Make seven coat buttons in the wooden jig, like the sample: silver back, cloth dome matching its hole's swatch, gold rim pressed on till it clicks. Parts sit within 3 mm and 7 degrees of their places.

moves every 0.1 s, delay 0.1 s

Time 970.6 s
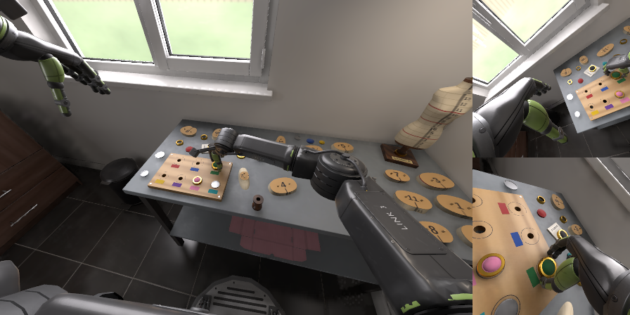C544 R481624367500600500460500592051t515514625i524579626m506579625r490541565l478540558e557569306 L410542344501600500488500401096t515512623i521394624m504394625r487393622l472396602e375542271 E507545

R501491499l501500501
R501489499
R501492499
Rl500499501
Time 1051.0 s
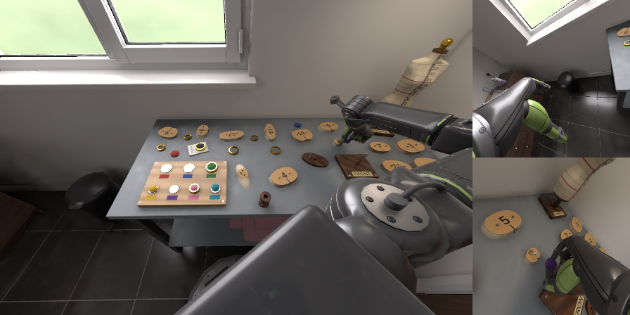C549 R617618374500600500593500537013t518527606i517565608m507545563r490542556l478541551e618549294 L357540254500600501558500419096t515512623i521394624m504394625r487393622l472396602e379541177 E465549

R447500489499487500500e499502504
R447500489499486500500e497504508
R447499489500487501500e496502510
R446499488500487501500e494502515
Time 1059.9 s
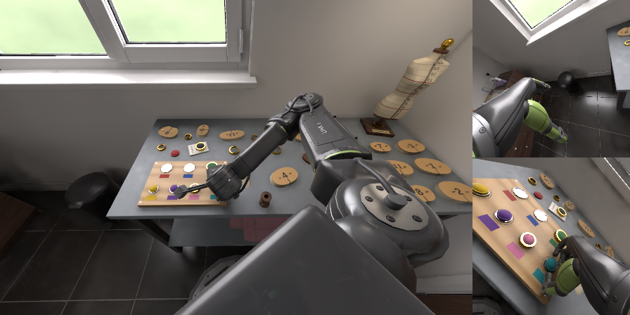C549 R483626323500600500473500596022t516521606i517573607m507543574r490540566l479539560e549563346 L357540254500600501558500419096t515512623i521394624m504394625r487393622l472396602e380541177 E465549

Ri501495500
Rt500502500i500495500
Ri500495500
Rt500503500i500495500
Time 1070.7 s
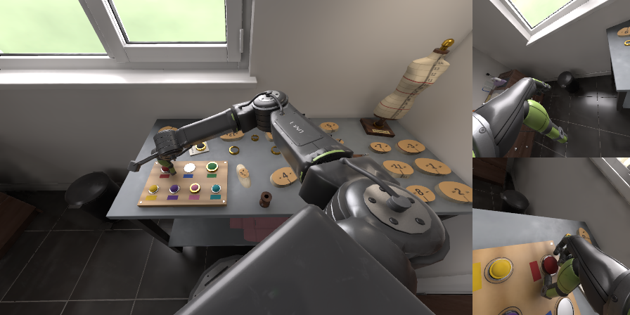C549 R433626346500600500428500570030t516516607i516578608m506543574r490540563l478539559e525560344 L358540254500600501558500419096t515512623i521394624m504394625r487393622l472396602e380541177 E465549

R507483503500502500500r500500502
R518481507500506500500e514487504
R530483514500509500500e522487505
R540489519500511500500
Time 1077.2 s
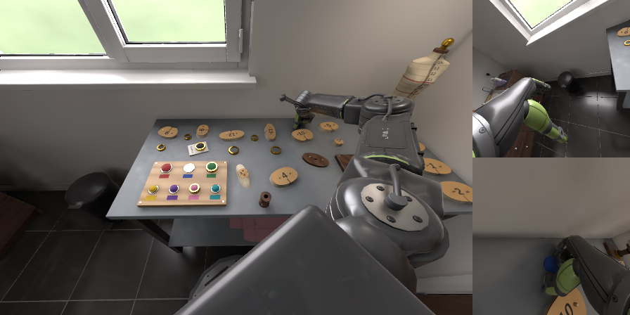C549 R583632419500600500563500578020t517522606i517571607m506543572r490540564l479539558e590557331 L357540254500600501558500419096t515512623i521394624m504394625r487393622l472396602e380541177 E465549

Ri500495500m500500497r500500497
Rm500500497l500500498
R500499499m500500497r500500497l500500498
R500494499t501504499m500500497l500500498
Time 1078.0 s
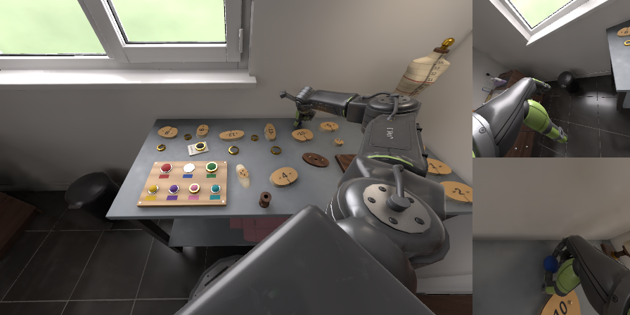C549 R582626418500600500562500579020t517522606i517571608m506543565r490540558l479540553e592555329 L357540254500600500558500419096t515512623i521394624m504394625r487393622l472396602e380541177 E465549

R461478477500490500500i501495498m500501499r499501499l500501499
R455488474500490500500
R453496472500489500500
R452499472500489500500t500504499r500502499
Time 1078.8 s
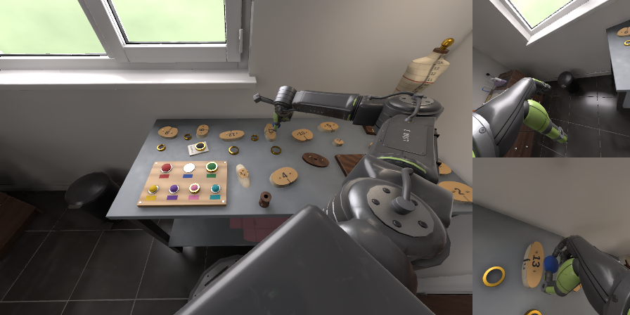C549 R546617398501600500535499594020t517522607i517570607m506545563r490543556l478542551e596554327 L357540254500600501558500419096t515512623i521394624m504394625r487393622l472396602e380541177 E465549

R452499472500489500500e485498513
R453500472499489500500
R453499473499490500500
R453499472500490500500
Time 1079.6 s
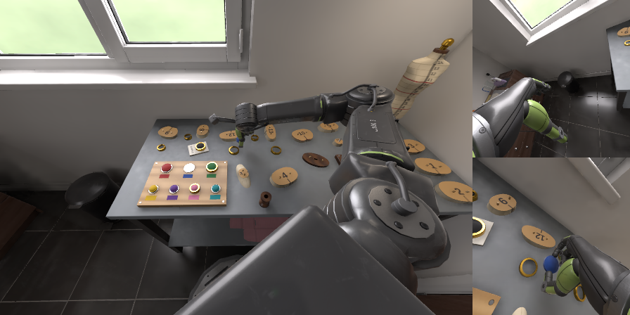C549 R504616374500600500503500600020t517522607i517570607m506545563r490543556l478542551e578554339 L357540254500600501558500419096t515512623i521394624m504394625r487393622l472396602e380541177 E465549

R453499473500489500500
R453500472500489500500
R454499473500490501500
R454499472500489501500
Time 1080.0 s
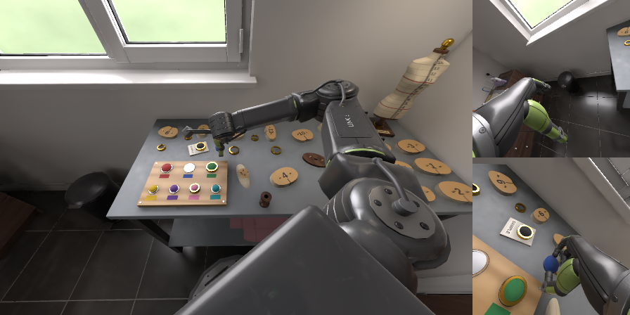C549 R483617361500600500487500599020t517522607i517570607m506545563r490543556l478542551e561554345 L357540254500600501558500419096t515512623i521394624m504394625r487393622l472396602e380541177 E465549

R455500473500489500500
R460501476500490500500
R466502479499490501500
R476503485500492501500
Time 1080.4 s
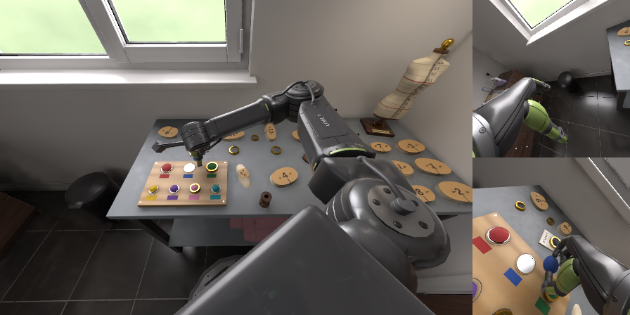C549 R463617350501600500472500596020t517522607i517570607m506545563r490543556l478542551e543555347 L357540254500600501558500419096t515512623i521394624m504394625r487393622l472396602e380541177 E465549

R486503491500496501500
R494501496
hold
hold
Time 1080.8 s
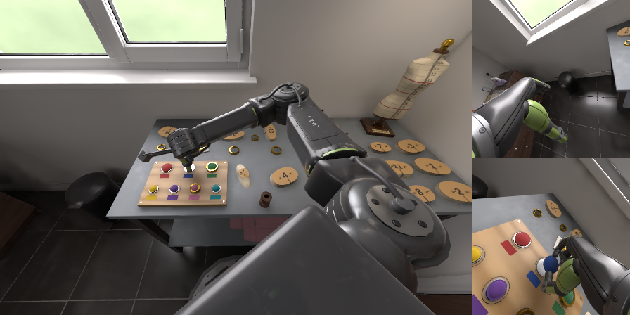C549 R455619345500600500465500594020t517522607i517570607m506545563r490543556l478542551e536556346 L358540254500600501558500419096t515512623i521394624m504394625r487393622l472396602e380541177 E465549

R502499500
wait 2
R502499500
hold
R502499500
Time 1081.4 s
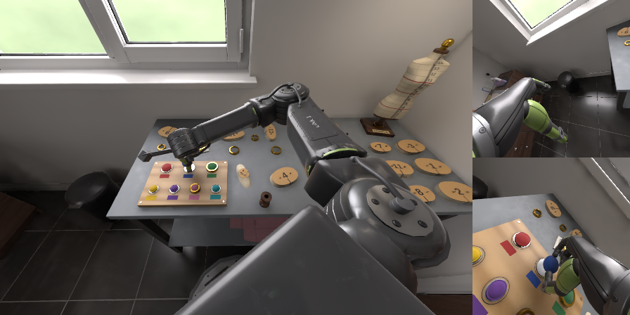C549 R455618345500600500465500594020t517522607i517570607m506545563r490543556l478542551e537556346 L358540254500600501558500419096t515512623i521394624m504394625r487393622l472396602e380541177 E465549

hold
hold
R501505501
R502510501
R502513501
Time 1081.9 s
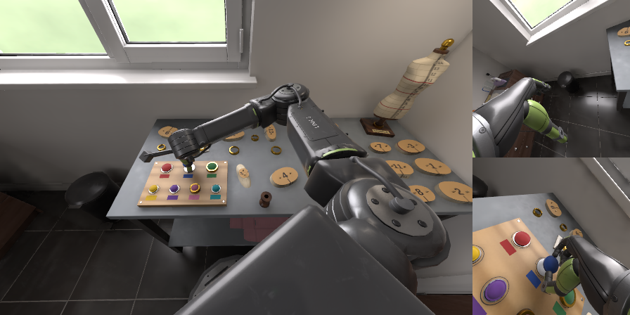C549 R455620346500600500465500594020t517522607i517570607m506545563r490543556l478542551e537557346 L358540254500600501558500419096t515512623i521394624m504394625r487393622l472396602e380541177 E465549

R501514501
R501510500
R501505499
hold
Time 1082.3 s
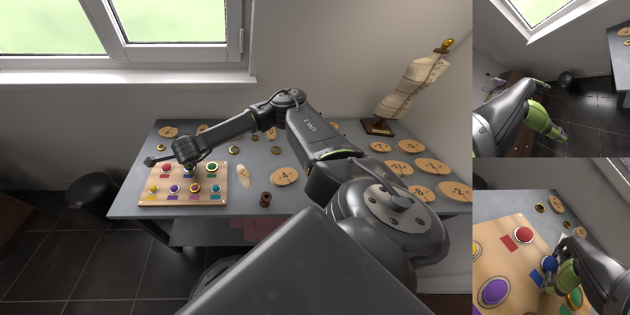C549 R456625346500600500465500594020t517522607i517570607m506545563r490543556l478542551e537560346 L358540254500600501558500419096t515512623i521394624m504394625r487393622l472396602e380541177 E465549

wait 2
Rt500502499i500498499
Rt500501500i500499500
R501500500t500498500i500502500
Rt500495500i500504500
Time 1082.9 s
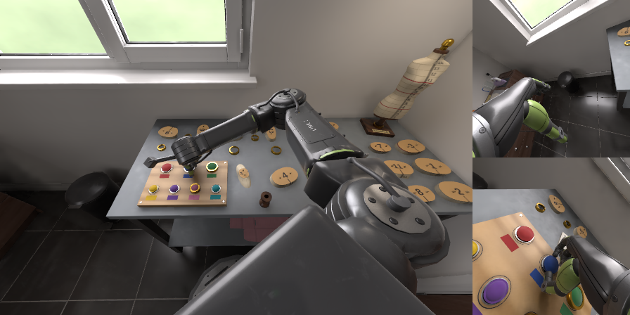C549 R455626346500600500465500594021t517522607i517571607m506545563r490543556l478542551e536560346 L358540254500600501558500419096t515512623i521394624m504394625r487393622l472396602e380541177 E465549

Rt498494500i500505500m500499503r500499502l500499501
Rt499496500i499504500m500499507r500496504l500500503
Rm500498507r500499505l500499504
Rm500500507r500499503l501497504
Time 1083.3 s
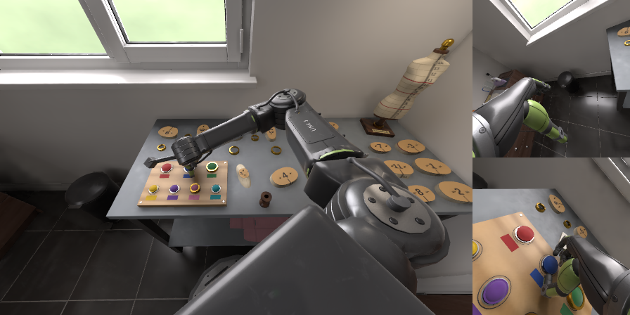C549 R455626346500600500465500594028t516517607i517576607m506544566r490542558l478541552e536560346 L358540254500600501558500419096t515512623i521394624m504394625r487393622l472396602e380541177 E465549

Rm500500505r500501504l501498505
hold
Rr500501503
R501498500r500500502l500500502
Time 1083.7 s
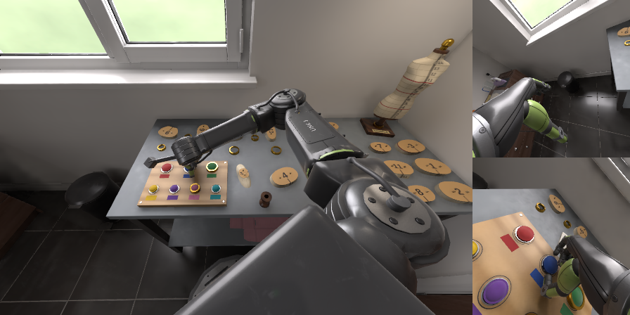C549 R455626346500600500465500594029t516516607i516577607m506543573r490541563l479539558e536560346 L358540254500600501558500419096t515512623i521394624m504394625r487393622l472396602e380541177 E465549

R501494500
R502488500r500499501
R502484500r500499501
R501482500
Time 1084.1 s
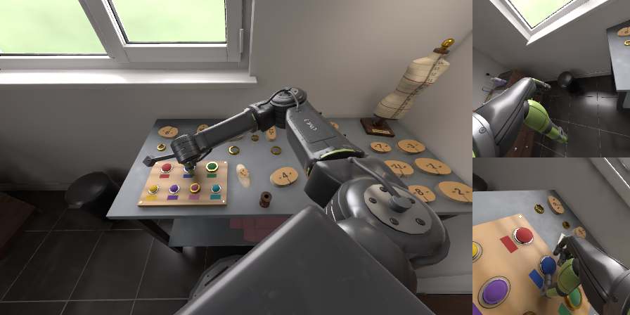C549 R456623346500600500465500594029t516516607i516577607m506543574r490541565l478539560e537559346 L358540254500600501558500419096t515512623i521394624m504394625r487393622l472396602e380541177 E465549

R501485500
hold
hold
hold
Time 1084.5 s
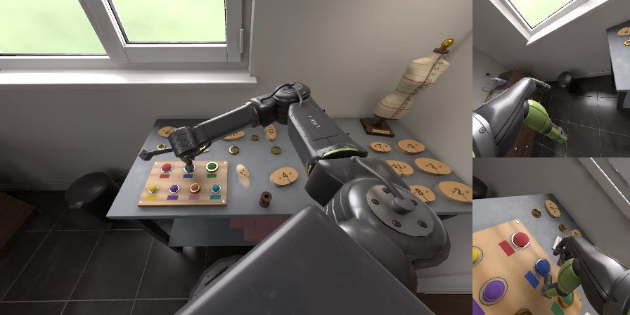C549 R456618346500600500465500594029t516516607i516577607m506543574r490540566l478539560e537556346 L358540254500600501558500419096t515512623i521394624m504394625r487393622l472396602e380541177 E465549

Rt500500501i500501502m500500501
R501499499t501496508i500507510m499501512
Rt503487515i502518516m498514535
Rt498477515i505524514m499537547
Rt499477508i507519506m501557536
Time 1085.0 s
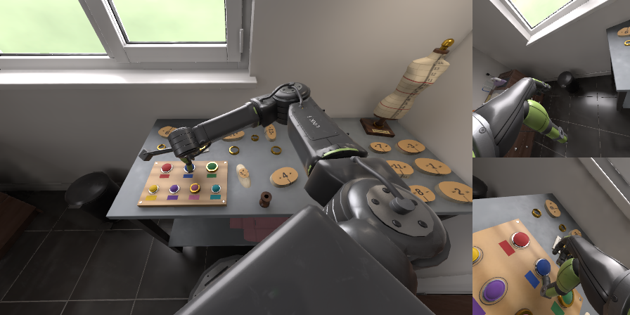C549 R456618346500600500465500594039t517511615i516586619m505545589r490540566l478539560e537556346 L358540254500600501558500419096t515512623i521394624m504394625r487393622l472396602e380541177 E465549

Rt498486501m502547516
Rt499494499i503502499m501528502
hold
hold
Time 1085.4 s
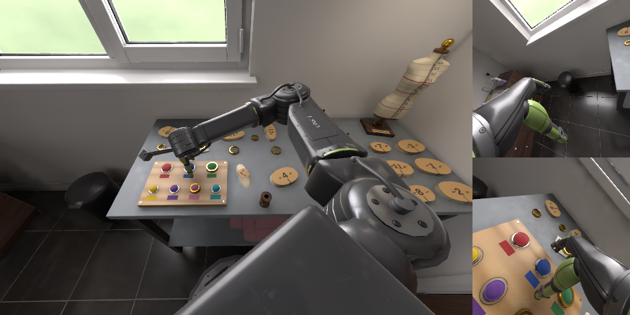C549 R456618346500600500465500594096t516489623i523605625m506602626r490540566l478539560e537556346 L358540254500600501558500419096t515512623i521394624m504394625r487393622l472396602e380541177 E465549

R501499500
hold
R501496500t500511501i501491500m500488500
R501490500
R496487504500498500500t500514501m500488500
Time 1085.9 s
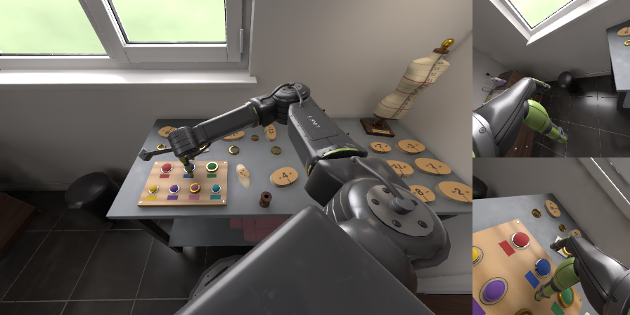C549 R456618346500600500465500594096t515491624i523600626m506603625r490540566l478539560e537556346 L358540254500600501558500419096t515512623i521394624m504394625r487393622l472396602e380541177 E465549

R486488512500494500500t500512500i500492499m500488500
R475492520500492500500t500512500i500490500m500488500
R467495527501490500500t500512500i500489500m500488500
R463497530501489500500t500505500m500494500
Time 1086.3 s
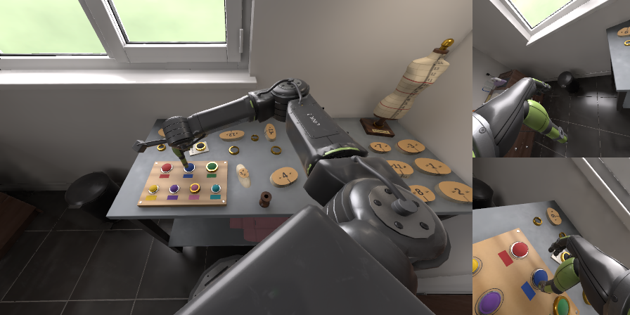C549 R449613351500600499458501591063t515508625i524586626m506586625r490540566l478539560e534554346 L358540254500600501558500419096t515512623i521394624m504394625r487393622l472396602e380541177 E465549

R463498531500489501500t500504500i500499500l501500499
R463500531500488501500i500496500m500496500l501500500
R463501530500488501500t500503500i500495500
R465503528501489501500t500501500i500499500m500499500
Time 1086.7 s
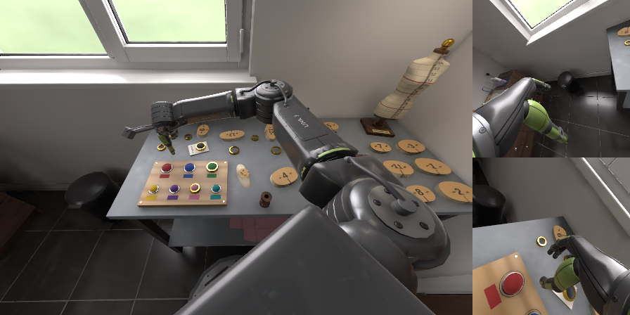C549 R433613365501600499443501582050t515514625i524580626m506579626r490540566l479539560e523554344 L358540254500600501558500419096t515512623i521394624m504394625r487393622l472396602e380541177 E465549

R470505525501489501500t500506499i500498499m500497499r500500499l500500499
R478507519501490501500t500502500i500499500m501499500r500500501l499500500
R486507512501494501500t500503500i500496500m500497500r499500500l500500499
R493506506500497501500t500499500i500499500m500501500r500500501l500500501
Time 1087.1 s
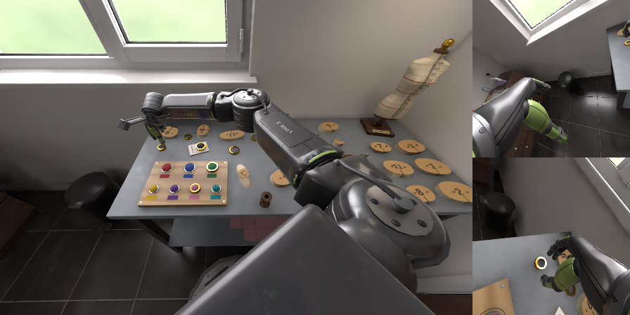C549 R419615375501600500430501572042t515519624i524576625m506575625r490540565l479539559e510557339 L358540254500600501558500419096t515512623i521394624m504394625r487393622l472396602e381541177 E465549

Rm500501500
R501500501i500501500
hold
Rl500500499
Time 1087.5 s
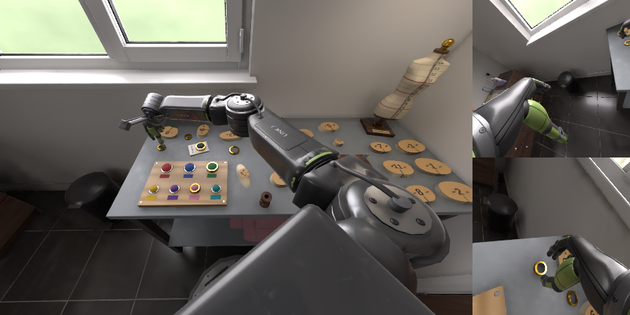C549 R417617377500600499428500570043t515518624i524575625m506576625r490540566l479539560e507559337 L358540254500600501558500419096t515512623i521394624m504394625r487393622l472396602e380541177 E465549

R501503499
R501510499
R501517500
R500520500
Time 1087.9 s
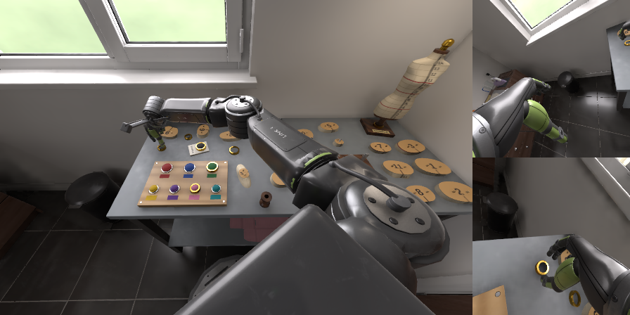C549 R417620377500600499428501570043t515518624i524576625m506576625r490540566l478539559e507560337 L358540254500600501558500419096t515512623i521394624m504394625r487393622l472396602e380541177 E465549

R501517500
R501511500
R502504500
hold
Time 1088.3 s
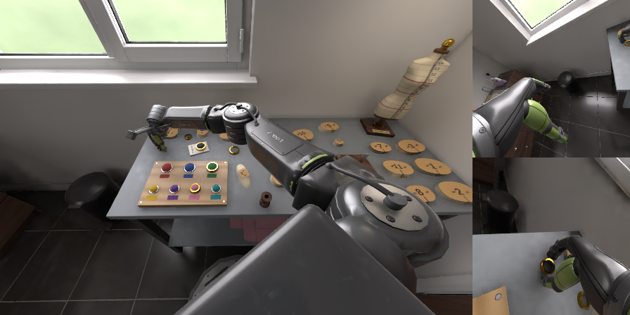C549 R417627377500600500428500570043t515518624i524575625m506575625r490540566l478539559e506564336 L358540254500600501558500419096t515512623i521394624m504394625r487393622l472396602e381541177 E465549

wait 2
Rt500505500i500495500m500495500
hold
Ri500495500m500495500
Rt500503500i500494500m500495500
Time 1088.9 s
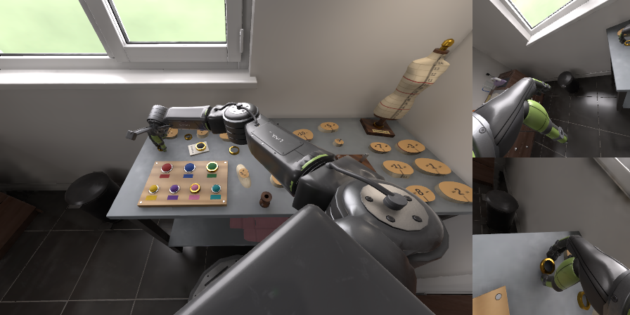C549 R417627377500600500428500570037t515521624i524573626m506572625r490540566l478539559e506564336 L358540254500600501558500419096t515512623i521394624m504394625r487393622l472396602e380541177 E465549

Rt500503500i500494500m500495500
Rt500499500i500494500m500499500
Ri500493500m500501500
Rt500505499i499497499m500498499r500500499
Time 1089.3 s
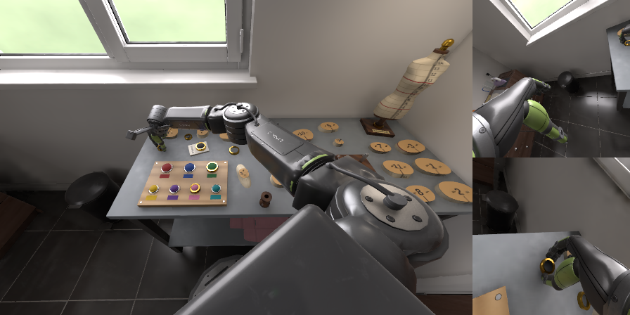C549 R417627377500600500428500570032t515522624i524569626m506569626r490540566l478539559e506564336 L358540254500600501558500419096t515512623i521394624m504394625r487393622l472396602e380541177 E465549

Rt501513498i499495498m500494498r500500497l501500498
Rt502519496i498492497m500491497
Rr500500497l501501497
Ri499490498r500500497
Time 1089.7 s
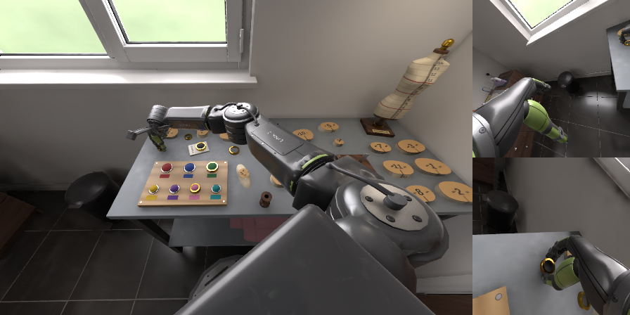C549 R417627377500600500428500570030t515523624i524568625m506568625r490540564l479539558e506564336 L358540254500600501558500419096t515512623i521394624m504394625r487393622l472396602e380541177 E465549

Rt501517496r500500497l501500498
Rr500500497l500500498
R501501499r500500497l500500498
hold
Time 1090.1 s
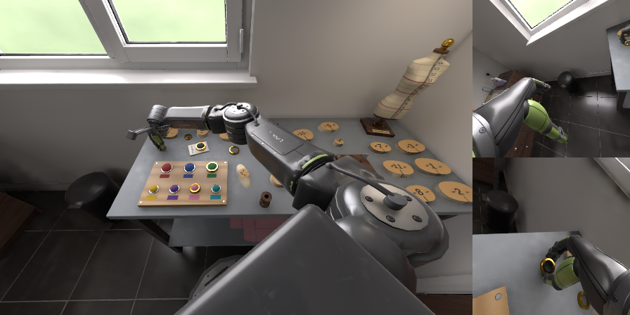C549 R417627377500600500428500570029t515524624i524568626m506568625r490540561l479540555e506564336 L358540254500600501558500419096t515512623i521394624m504394625r487393622l472396602e380541177 E465549

Ri498492498r500501497l500501498
R501498499
R502492499
R502482497t502517496r499501499l500501499
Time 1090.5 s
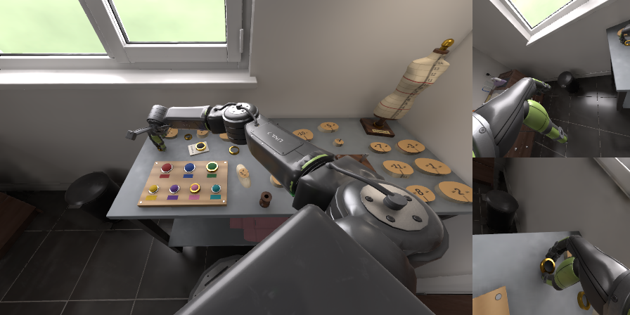C549 R417627377500600500428500570029t515524624i524568626m506568625r491541557l479541552e506564336 L358540254500600501558500419096t515512623i521394624m504394625r487393622l472396602e380541177 E465549

R503471492500499500500
R505469481501498500500
R509475466500498500500r500501499l500500499
R511484457
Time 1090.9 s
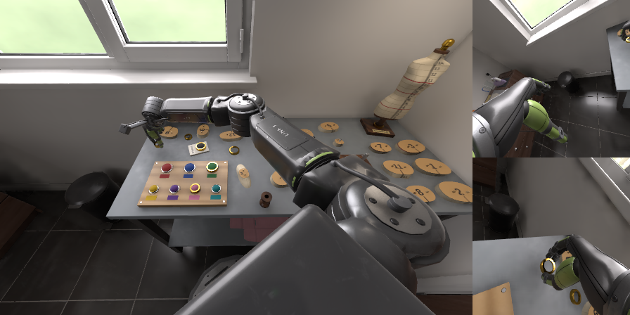C549 R417617373500600500427500569029t515523624i524568626m506568625r490542557l478542552e510558338 L358540254500600501558500419096t515512623i521394624m504394625r487393622l472396602e381541177 E465549

R511492453500498500500
R511497451
R512499451499498499500
R511500452499498499500
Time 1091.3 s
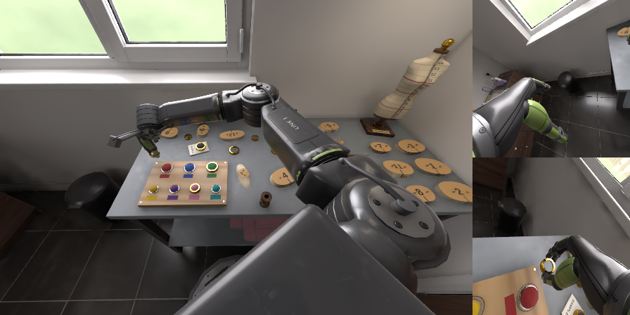C549 R422613353499600501426499567029t515524624i524568626m506568625r490542556l478542551e517554342 L358540254501600501558500419096t515512623i521394624m504394625r487393622l472396602e380541177 E465549

R511501451499498500500
R510501454500498500500
R510502459500498499500
R508502469499498499500
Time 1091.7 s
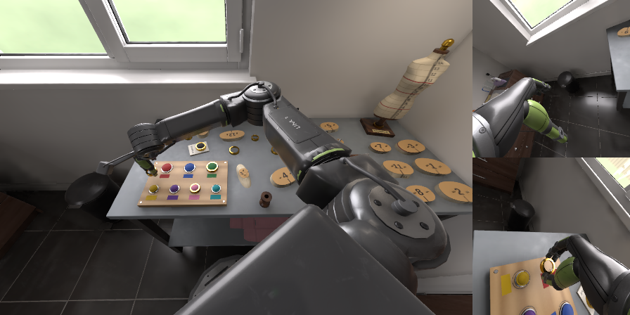C549 R426613332500600501424499565029t515523624i524568626m506568625r490542556l478542551e517554342 L358540254501600501558500419096t515512623i521394624m504394625r487393622l472396602e380541177 E465549

R505503479
R503502488500499500500
hold
hold
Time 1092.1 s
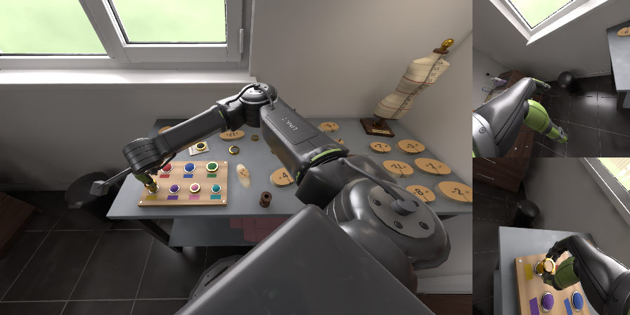C549 R428614322500600500423500563029t515523624i524568626m506568625r490542556l478542551e516554341 L358540254500600501558500419096t515512623i521394624m504394625r487393622l472396602e380541177 E465549

hold
R501505500
R500511500
R500515500
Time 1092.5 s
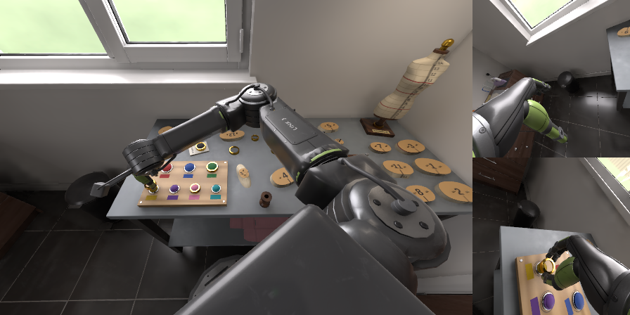C549 R428616322500600500422500563029t515523624i524568626m506568625r490542556l478542551e515555341 L358540254500600501558500419096t515512623i521394624m504394625r487393622l472396602e380541177 E465549

R501515500
R501510500
R501505499
hold
